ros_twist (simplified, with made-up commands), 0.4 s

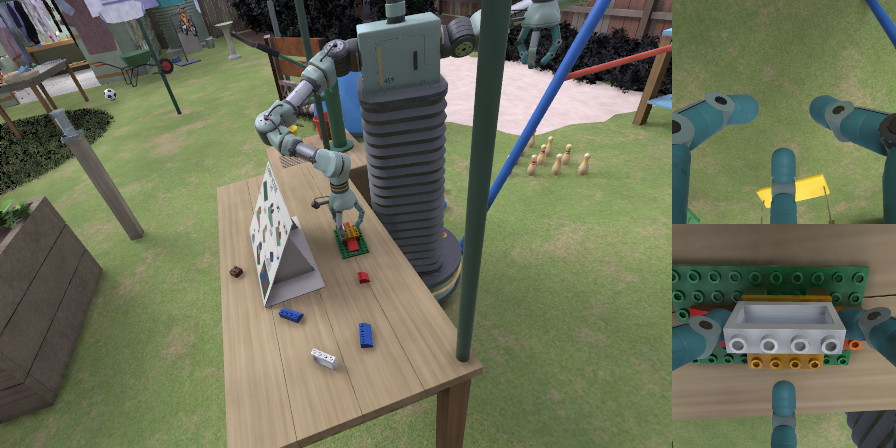R 456 -247 60, 1 0 -100, -96 29 -1, 65, tips 0 -43 146, 37 22 146, -31 18 146. L 306 360 469, 0 0 -100, -88 -47 0, 40, tips 0 28 147, 24 -14 147, -24 -14 147. Base. Camera 1417 -140 802, -79 -12 -60, -2 99 -16

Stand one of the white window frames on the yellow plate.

right_twist: {linear: {x: -0.001, y: -0.003, z: -0.002}, angular: {x: 0.00, y: 0.00, z: 0.00}}
right_gripper: {position: 0.050}
right_thumb: {thumb_x: 0.000, thumb_y: 0.000, thumb_z: 0.000}
right_index: {index_x: 0.000, index_y: 0.000, index_z: 0.000}
right_middle: {middle_x: 0.000, middle_y: 0.000, middle_z: 0.000}
left_twist: {linear: {x: 0.000, y: 0.000, z: 0.000}, angular: {x: 0.00, y: 0.00, z: 0.00}}
left_gripper: {position: 0.040}
left_thumb: {thumb_x: 0.000, thumb_y: 0.000, thumb_z: 0.000}
left_index: {index_x: 0.000, index_y: 0.000, index_z: 0.000}
left_middle: {middle_x: 0.000, middle_y: 0.000, middle_z: 0.000}
cmd_vel: {linear: {x: 0.000, y: 0.000}, angular: {z: 0.000}}
